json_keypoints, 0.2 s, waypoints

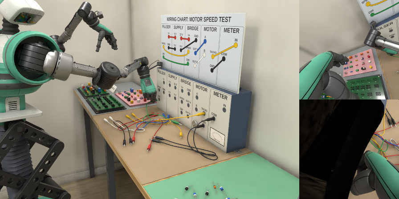R 660 -208 62, 33 23 -92, -40 -85 -36, 0, tips 15 36 124, 16 57 125, 7 45 63, -10 43 56, -22 42 51. L 489 -39 353, 0 0 -100, -100 0 0, 96, tips 15 12 123, 21 -106 124, 4 -106 125, -13 -107 122, -28 -104 102. Base. Camera -320 -1164 510, 67 67 -31, 70 -71 -1
{"right": {"points": [621.1, -235.9, 172.0, 664.2, -199.7, 65.6, 656.2, -216.6, 58.5], "thumb": [15.3, 36.1, 123.9], "index": [15.9, 57.4, 125.0], "middle": [6.6, 44.7, 62.9], "ring": [-10.1, 43.4, 55.9], "little": [-21.8, 42.1, 51.2]}, "left": {"points": [488.5, -38.7, 473.1, 430.7, -39.1, 353.0, 546.7, -39.1, 353.3], "thumb": [15.1, 12.0, 123.1], "index": [21.1, -105.7, 124.2], "middle": [4.0, -106.2, 125.3], "ring": [-12.5, -106.9, 121.6], "little": [-28.1, -104.4, 102.2]}, "base": [0.0, 0.0, 0.000]}

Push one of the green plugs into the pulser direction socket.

{"right": {"points": [621.3, -235.3, 171.1, 666.5, -200.3, 65.1, 658.9, -217.4, 58.1], "thumb": [16.7, 43.2, 121.7], "index": [17.2, 48.7, 122.1], "middle": [6.6, 44.8, 62.9], "ring": [-10.3, 42.7, 56.2], "little": [-21.5, 42.1, 51.4]}, "left": {"points": [488.4, -38.8, 473.2, 430.6, -39.2, 353.1, 546.6, -39.2, 353.3]}, "base": [0.2, 0.0, 0.000]}
